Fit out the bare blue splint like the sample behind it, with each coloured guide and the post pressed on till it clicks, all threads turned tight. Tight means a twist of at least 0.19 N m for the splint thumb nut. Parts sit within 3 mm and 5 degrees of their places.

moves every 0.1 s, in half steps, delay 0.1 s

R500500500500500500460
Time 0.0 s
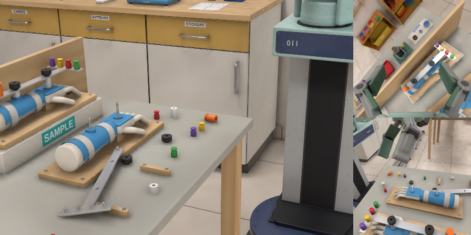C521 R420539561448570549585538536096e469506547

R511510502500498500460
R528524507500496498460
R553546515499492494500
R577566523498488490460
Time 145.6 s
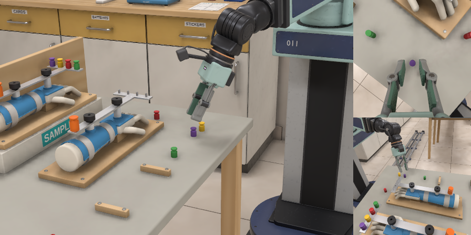C521 R510615553457590489475500597027e550561578

hold
hold
hold
R498512498
R494524499
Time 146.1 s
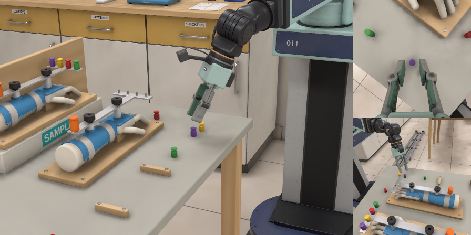C521 R510616553458590489475500597027e550561578

R491538497
R489544498
R491540497
R492534499
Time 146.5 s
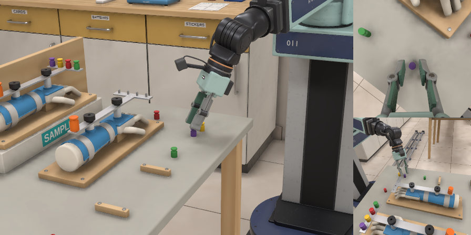C521 R508622553458590489475500597027e549566578

R496522499
R496514501
hold
hold
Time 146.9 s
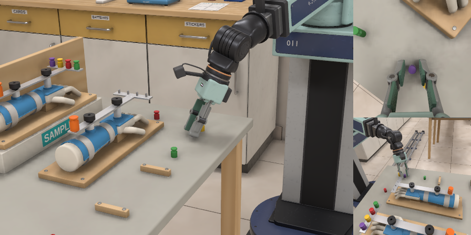C521 R508625553458590489475500597027e548569577

hold
R500500500502500500473
hold
hold
hold
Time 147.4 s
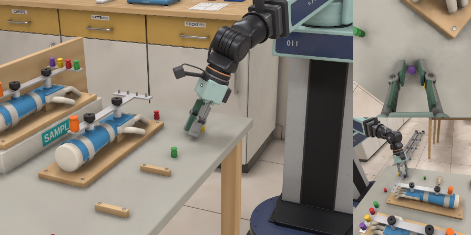C521 R508625553458590490475500597014e548569577

hold
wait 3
R500484500
R500464500
R491432504500504500500
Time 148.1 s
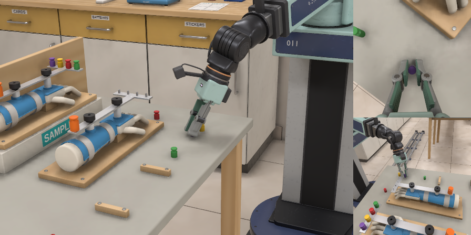C521 R508624553458590490475500597014e548567577

R479410508500510500500
R454396516498522500500
R433396524500534500500
R418408531500544500500
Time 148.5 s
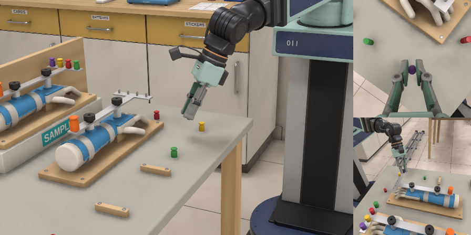C521 R503610554457590492482500598014e543555577

R413426534500550502500
R409444535500552502500
R405460535500552502500
R397470537502552500500
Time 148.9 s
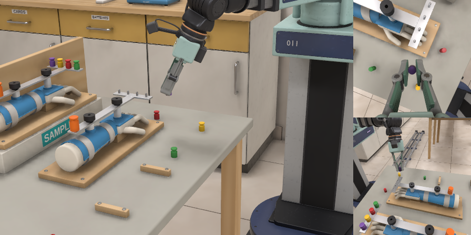C521 R489598559457590504509500600014e530546574

R389480540502550500500
R384488543500546500500
R387496540500536500500
R412508532500524500500
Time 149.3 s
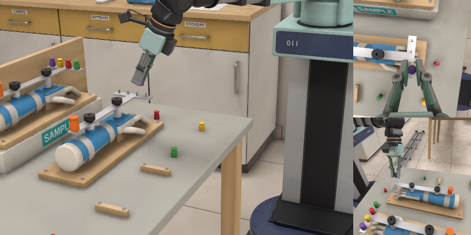C521 R471594565460590516536500593014e511544572

R443518520
R473518511
hold
hold
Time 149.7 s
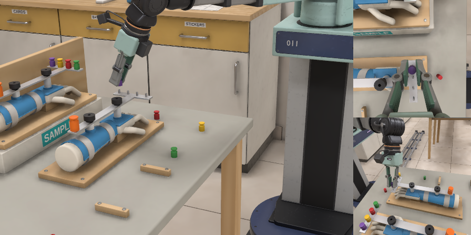C521 R461597569461590519543500590014e504546573

hold
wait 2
R500504500
R500508500
R500512500
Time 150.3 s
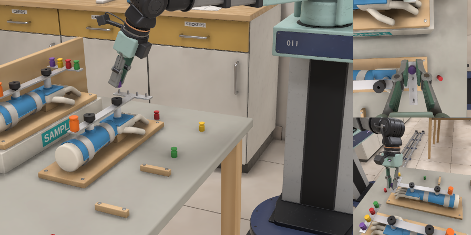C521 R461597569461590519543500590014e504547573

R500512500
R500514500
R500514500
R500516500
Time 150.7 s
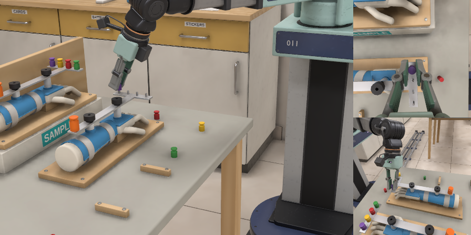C521 R461599569461590519543500590014e504548573

R500516500
R500516500
R500516500
R500520500
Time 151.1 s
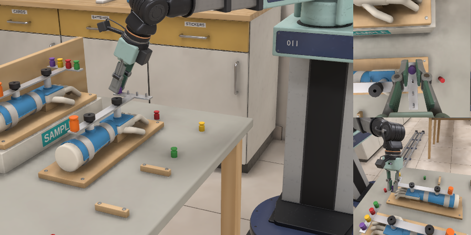C521 R461601569461590519543500590014e504550573

R500524500
R500528500
R500532500
R498502498500500498500
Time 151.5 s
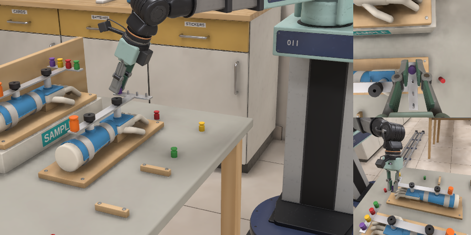C521 R461601569460590519543501590014e504550572

hold
hold
R498502500500500500500
hold
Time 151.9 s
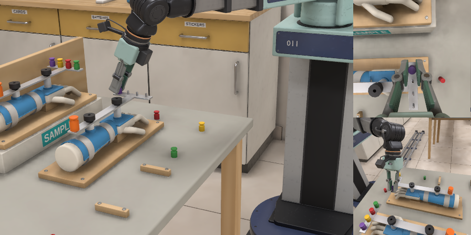C521 R461601569461590519543500590014e504550573

hold
R500500500
R500498500
hold
hold
R500498500500500500511
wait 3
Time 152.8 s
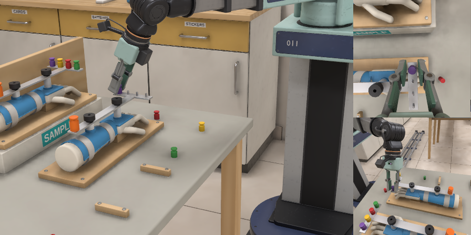C521 R461601569461590519543500590025e504550573

hold
R500500500
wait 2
R504486497
R511474494
R531462490
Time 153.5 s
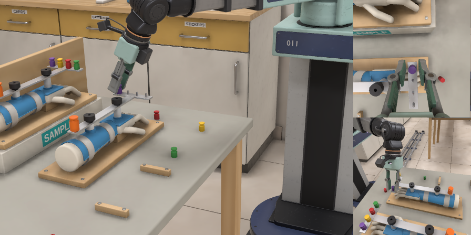C521 R462599568461590519543500590025e505548572

R552460487
R582478483500498500500
R604500481500494500503
R620518481500490500503
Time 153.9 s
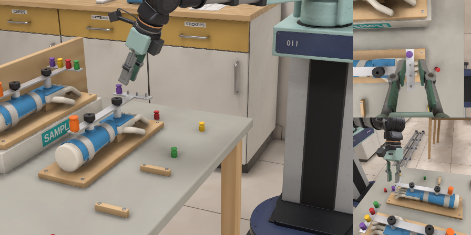C521 R473595566460590518542500591025e515545571

R626526480500486500503
R628528479500486500500
R628532479500484500500
R625540482500484500500
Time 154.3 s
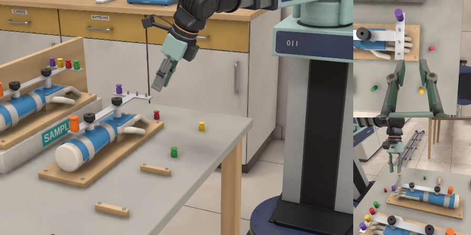C521 R494599563459590515535500594028e535548572

R619550483500486500500
R603562486500488498500
R583568487500492498500
R554562493
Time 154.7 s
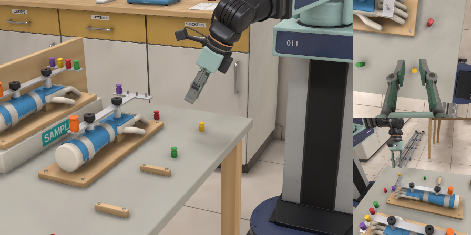C521 R512608561457590512528500596028e551556574

R528550497
R510530500
hold
hold
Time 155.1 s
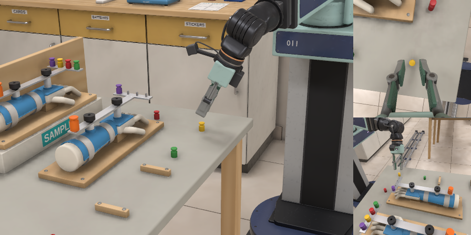C521 R515615561458590512527500596028e554561574

hold
hold
R496514501
R492526501
R490540502
